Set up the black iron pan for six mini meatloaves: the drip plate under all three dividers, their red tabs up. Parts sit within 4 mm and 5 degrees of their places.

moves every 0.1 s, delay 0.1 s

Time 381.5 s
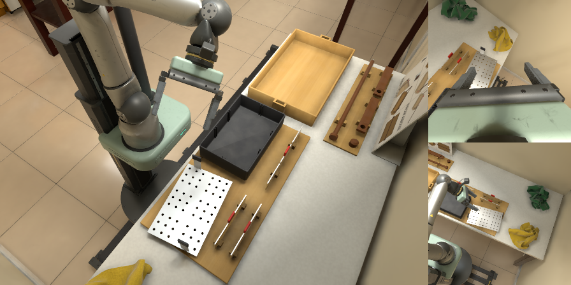C556 R485634350468566432408460505110e422601427

hold
R501501496
R503503490499499499493
R506505478498497497500
R508508465496495496493
R510511456495493495500
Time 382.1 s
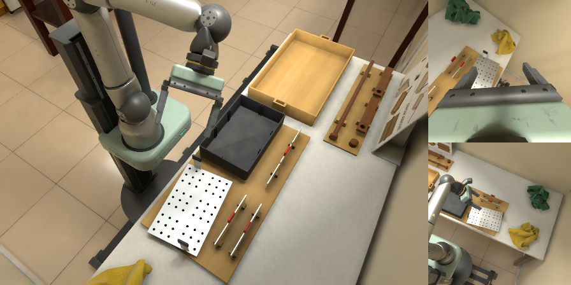C556 R487636340473565429407464502096e424600425

R512513451495493494493
R512512449495492493500
R512513449494491494492
R509514449494490494500
R509515449494490494490
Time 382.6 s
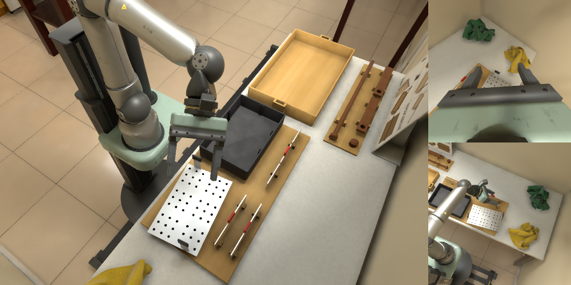C556 R493643313492560420404474490081e430599419

R508515449493488494500
R507517451493486495488
R505519454493485495500
R503520458494483496490
R500520466495482496500
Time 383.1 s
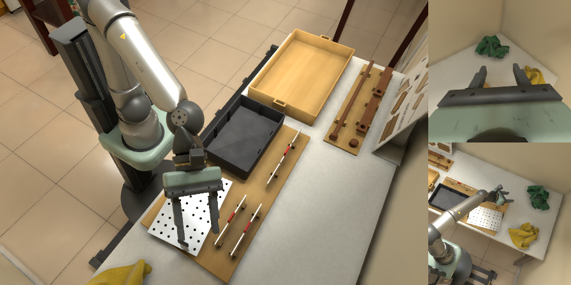C556 R497652289515550415406480471049e436599412

R497521474496482497490
R495519483497483498500
R494516491499485498500
R493515497501486498497
R492517503502485499500
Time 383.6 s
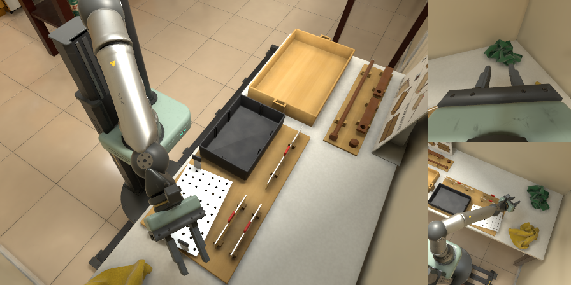C556 R495662279543545422419482445036e440600403

R489520509503483499500
R487521516505483499500
R485522522507483500500
R483522529509484501500
R483522534510484502500
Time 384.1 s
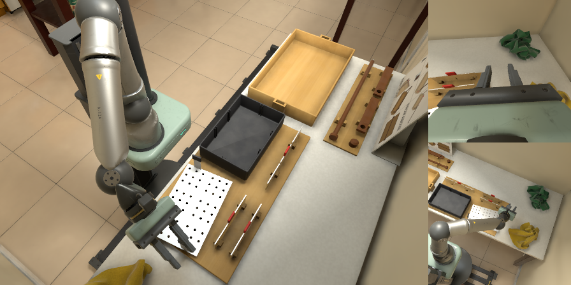C556 R487674289566552446442490419036e439601400

R485523534510486503500
R487525531510488503500
R493522520507492502500
R500518508e499502491
R502511501
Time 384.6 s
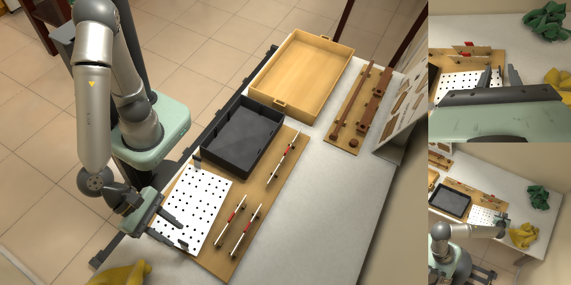C556 R481685302572561466457500410036e438601398

hold
R501500500
hold
R500500499500500500495
R502503499
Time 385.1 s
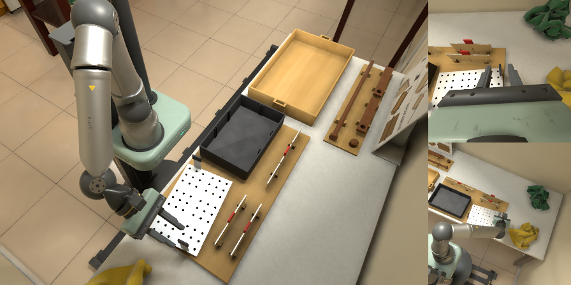C556 R482687302572561466457500410036e438601397

R504508498500500500494
R506513497
R508517496
R509518496
R508515496
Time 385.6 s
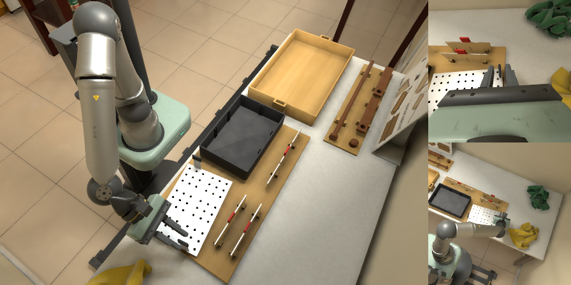C556 R485694300572561466457500410025e440603391

R505509497
R502505499
hold
R500500500
R500499500500500500475
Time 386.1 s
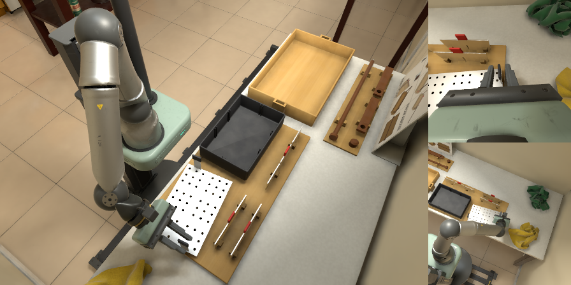C556 R487697299572561466457500410025e441603388

hold
R500500500
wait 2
R500497500
R500492500
R500483500
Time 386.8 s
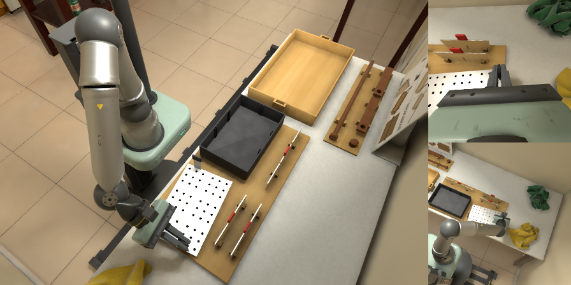C556 R487696299572561466457499410006e441603390

R500476500
R500466500502500500500
R499458499
R490463489500502499500
R480472476498505498500
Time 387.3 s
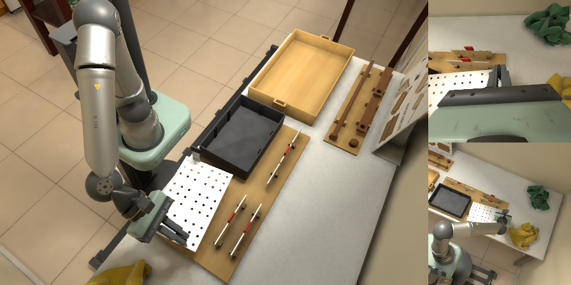C556 R486679298571561466457500410006e438601398

R473484467498506498500
R471492465498506498500
R474497467498506498500
R479497474498505499500
R485498483499504499500
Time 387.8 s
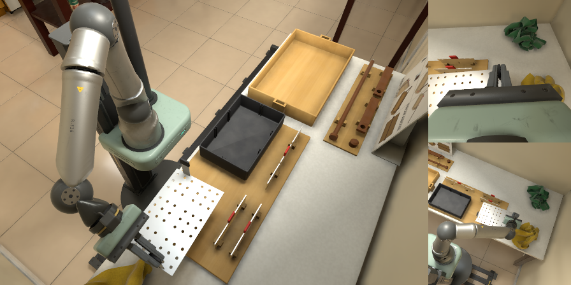C556 R473673283569557457449497414006e438602391

R490499490500502499500
R495499495
hold
hold
hold
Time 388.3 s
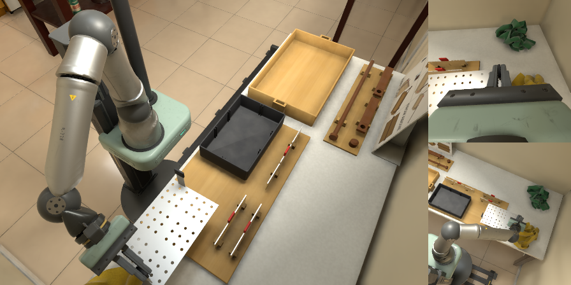C556 R468672277568556453446496416006e438603387

hold
B500501500
B500507500
B500517500
B500528500
B500537500
B500544499
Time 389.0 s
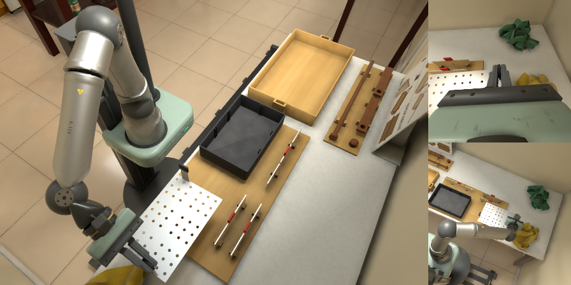C556 R473673284568556453446496416006e444603396

B500551499
B500558500
B500563500
B500566499
B500567499
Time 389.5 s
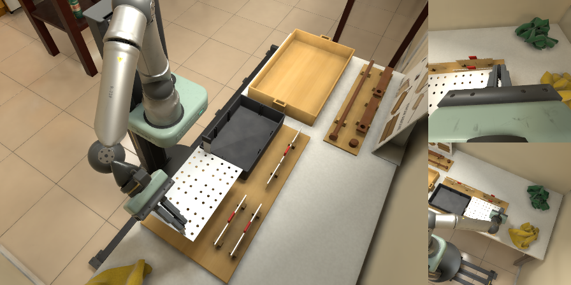C556 R490673310568556453446496416006e462603423

B500567500
B500566500
B500564499
B500560499
B499554500
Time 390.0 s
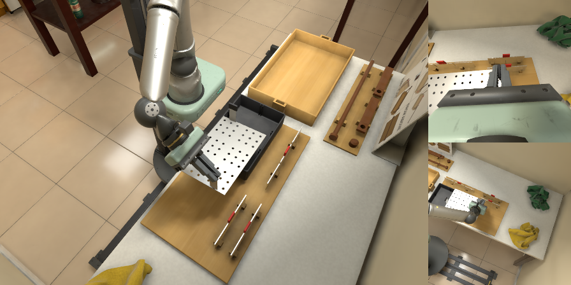C556 R509673340568556453445496416006e481603453

B499547500
B500540499
B500531499
B500521500
B500512500
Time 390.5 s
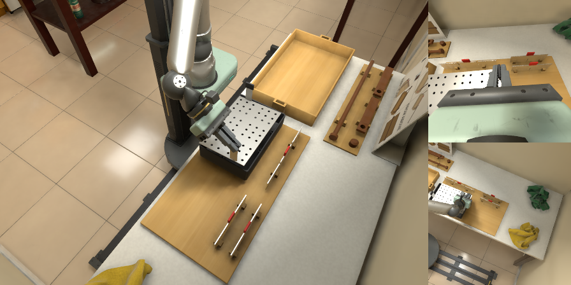C556 R521672359568556452445496417006e492603470

hold
hold
hold
hold
hold
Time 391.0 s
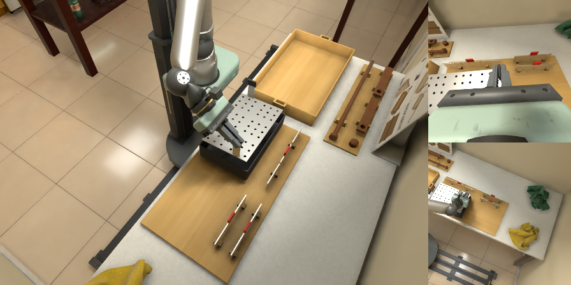C556 R522672361568556453445496416006e493603471

R501503501
R502506502502500499500
R502507502
R502507502
R501505501
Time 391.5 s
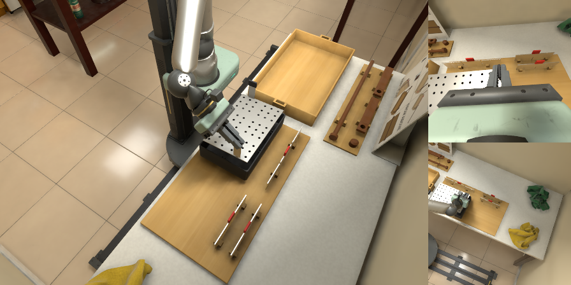C556 R523675361568556453445497416006e493604470

R500503500
R500502500
R500500501
hold
hold
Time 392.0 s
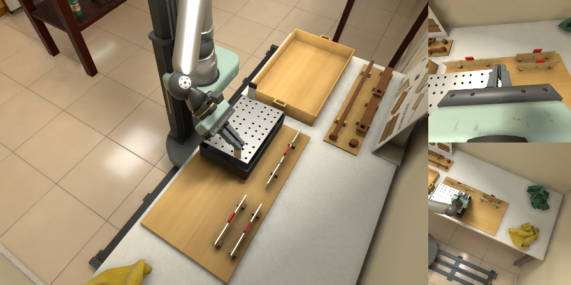C556 R523676361568556453445497416006e493604470

R500503501501500499500
R500507501
R500509501
R500508501
R499508503
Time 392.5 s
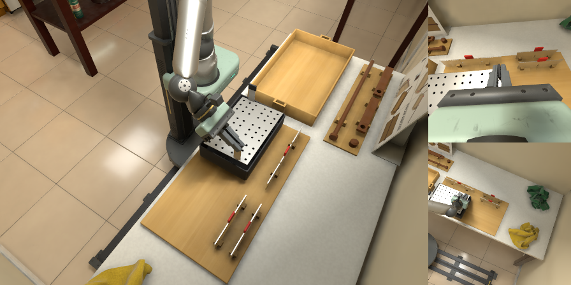C556 R523680362568556453445497417006e493604468

R499509504
R499509504
R500510503
R502517499505499501500
R503524496508499503500
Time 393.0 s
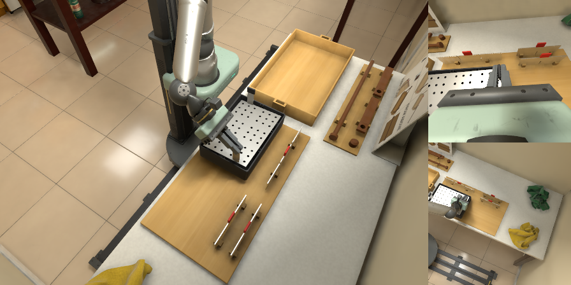C556 R522685363568556453445497417006e493605467

R503525496507500502500
R501519499
R500513501501500500500
R500507501
R500504501
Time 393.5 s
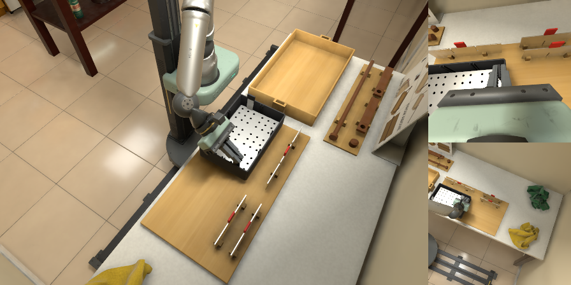C556 R523695361567561457446501416006e495608460

hold
hold
R500501501500500500516
hold
R500500500
hold
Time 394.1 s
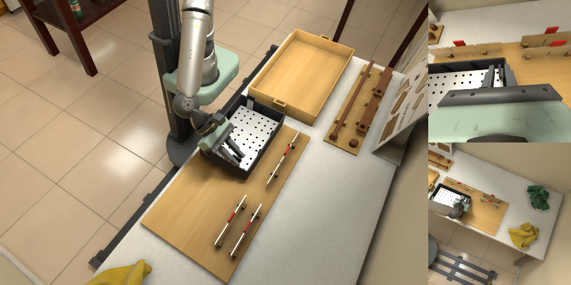C556 R523696362567561457446501416022e495608460

R500499500
R500494500
R500486500
R502476501500502500500
R505470501500505500503
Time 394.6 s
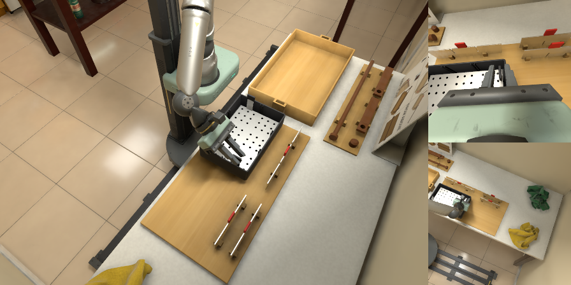C556 R523692361567561457445501416022e495606463

R511479502500511500500
R516493503500516500500
R518500504500518500500
R517501505500518500500
R517501505500518500500
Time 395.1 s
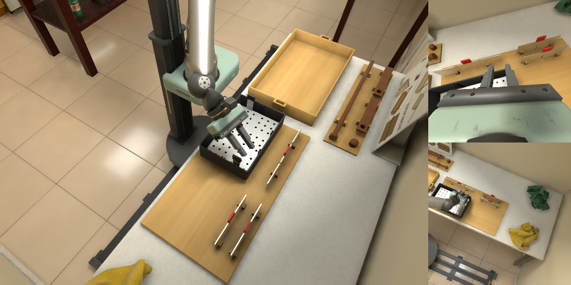C556 R530685363556561444428501430025e496603474

R517501505500519500503
R516501504500519501500
R514501504500517501500
R510500503499512500500
R506500502500508500500e507500504
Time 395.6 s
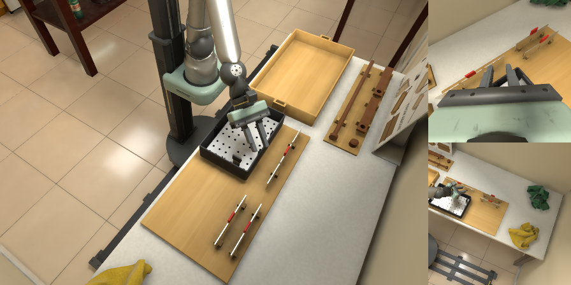C556 R539685365532561428408501461028e497601481

R504502502500505500500e511500504
R505502501500504500500e514501504
R503500501500505500500e515501505
R504499501500505500500e516501506
R504500502500505500500e517502506
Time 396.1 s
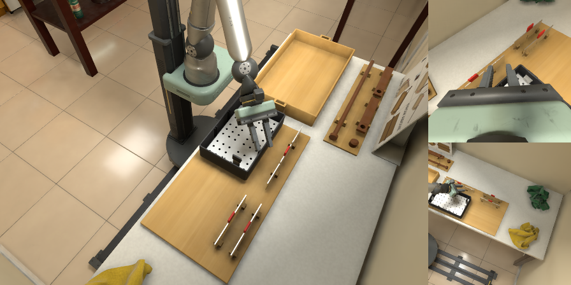C556 R541686366524561425404501470028e505602484

R505501501500506501503e521503508
R509500503500510501500
R511499504500513500500
R513499505499515500500
R514500505500517500500
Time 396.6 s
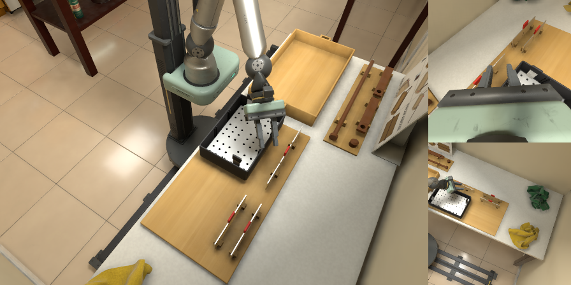C556 R545686368512562422401501485031e516603488

R517501506500519500500
R514501506500519500500e533514508
R516501507500518501503e532515506
R516501508500518501504
R516502508500519500500
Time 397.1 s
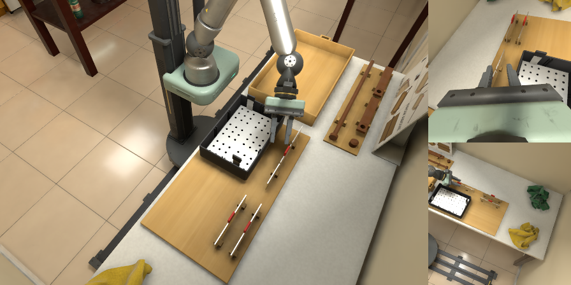C556 R554686372482561423403500522035e536612493

R516502508500519500500
R515504507500517500500
R515507506500516500500
R509511503500511500500
R502514499500505500500
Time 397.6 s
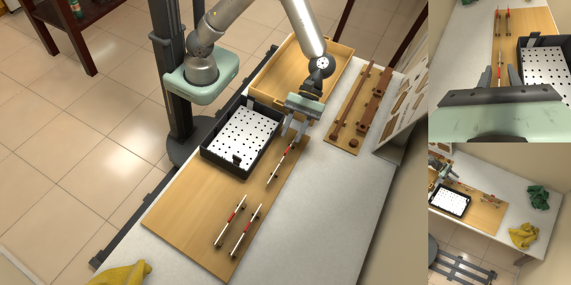C556 R562688375459561433415501553035e550621491

R499509498
R500504498
hold
R500500500
R500500500500500500496
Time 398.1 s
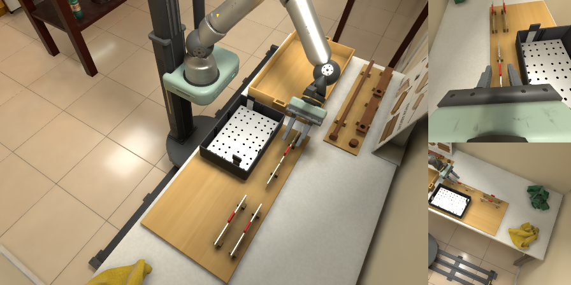C556 R562692375457561434416501555035e551623490

R499502499
R498506497500500501494
R497511494
R496515492
R495516492
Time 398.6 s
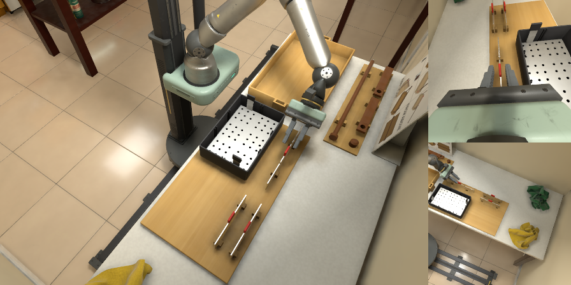C556 R561695373457561434416500555025e554625488

R496514494
R498509496
R499504498
R499501499
R500501500501500500475
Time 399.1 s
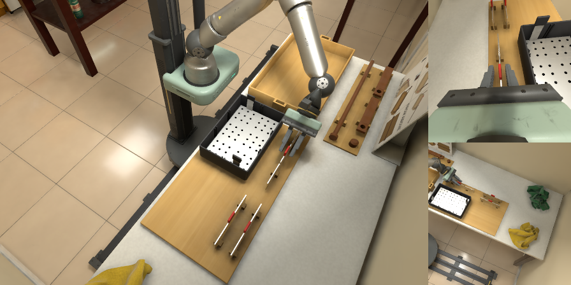C556 R560700370457561434416500555025e555627486

hold
hold
hold
R500499500
R500495500
R500490500
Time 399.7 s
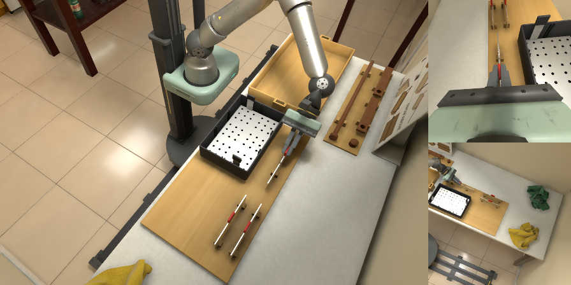C556 R560700370457561434416499555006e555626486

R500480500
R500469500e489489505
R497460502
R494455504
R483461510
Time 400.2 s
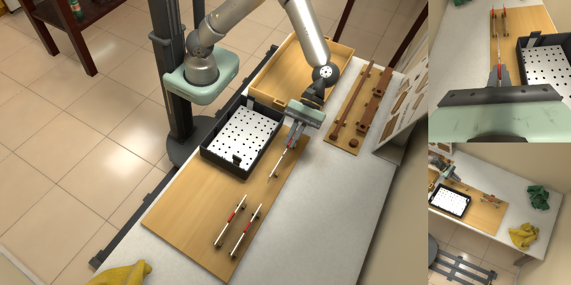C556 R559685371457562434416499555006e547619488

R470474519
R461486525499500500500
R458494527e462478522
R457499527e459481519
R458501527
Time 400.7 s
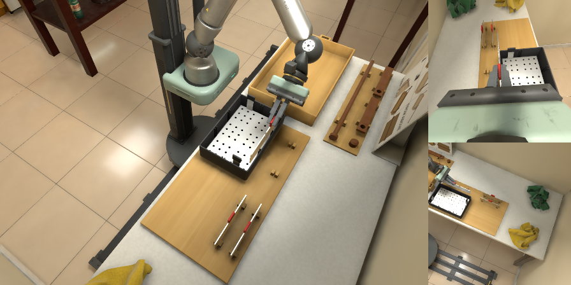C556 R541675383457561433416500554006e526606499

R465508522502501500500
R477516515503501499500
R488518508502500499500
R495514503501500499500
R500509501
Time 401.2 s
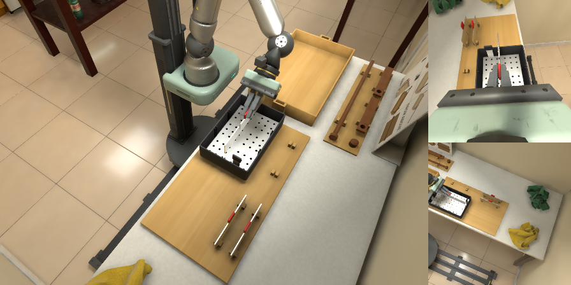C556 R527681391458564435416500554006e513602499

R501504500
R500501500
hold
hold
R500503500501500500500
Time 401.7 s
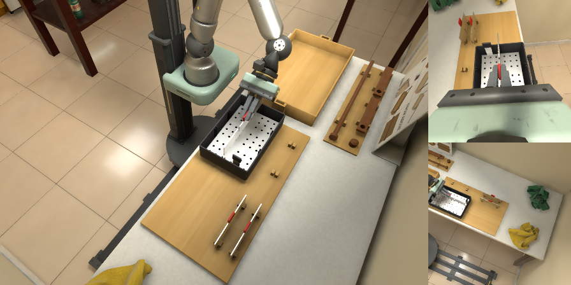C556 R527683391458564436416500554006e514603500

R499507500501500499500
R498508499
R498507498
R499508498
R499509499
